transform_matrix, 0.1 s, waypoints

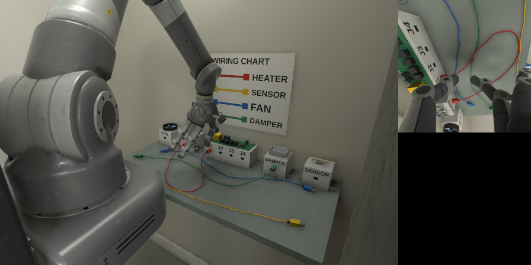R 612 102 111, 9 12 -99, -93 37 -4, 25, tips 0 -25 176, 30 120 161, 0 23 178, -30 120 161. Base. Camera -107 -310 467, 81 48 -35, 50 -87 -2
matrix: -0.360 -0.929 0.090 0.612 -0.921 0.369 0.123 0.102 -0.148 -0.038 -0.988 0.111; gripper: 0.025; thumb: 0.000 -0.025 0.176; index: 0.030 0.120 0.161; middle: 0.000 0.023 0.178; ring: -0.030 0.120 0.161
base: 0.000 0.000 0.000

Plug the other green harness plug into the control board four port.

matrix: 0.079 -0.997 0.005 0.594 -0.987 -0.078 0.142 0.217 -0.141 -0.017 -0.990 0.110; gripper: 0.024; index: 0.030 0.122 0.159; ring: -0.030 0.123 0.158
